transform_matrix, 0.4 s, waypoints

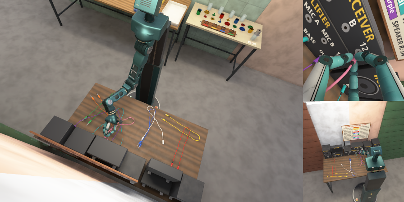R 650 -15 188, 94 14 -31, 28 -83 47, 6, tips 0 -10 151, 10 6 151, -11 6 151. Base. Camera 869 305 1374, -47 -10 -88, -39 91 11
matrix: 0.197 0.281 0.939 0.650 0.534 -0.834 0.138 -0.015 0.822 0.474 -0.314 0.188; gripper: 0.006; thumb: 0.000 -0.010 0.151; index: 0.010 0.006 0.151; middle: -0.011 0.006 0.151
base: 0.000 0.000 0.000

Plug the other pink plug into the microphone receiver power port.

matrix: 0.164 0.272 0.948 0.654 0.528 -0.836 0.148 -0.015 0.833 0.477 -0.281 0.190; gripper: 0.000; thumb: -0.001 -0.001 0.145; index: -0.010 0.001 0.139; middle: 0.012 -0.003 0.137
